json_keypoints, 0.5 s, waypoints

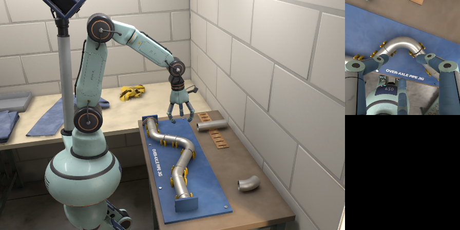R 382 -87 178, 7 -3 -100, -46 -89 0, 63, tips 0 -39 146, 34 20 146, -35 20 147. Base. Camera -200 -1234 861, 38 80 -46, 90 -44 -4
{"arm": {"points": [373.5, -82.6, 297.2, 401.5, -49.6, 177.8, 363.3, -123.4, 177.4], "thumb": [0.0, -39.1, 146.4], "index": [33.7, 19.9, 146.0], "middle": [-35.0, 20.0, 146.7]}, "base": [0.0, 0.0, 0.000]}

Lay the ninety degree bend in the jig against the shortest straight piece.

{"done": true}
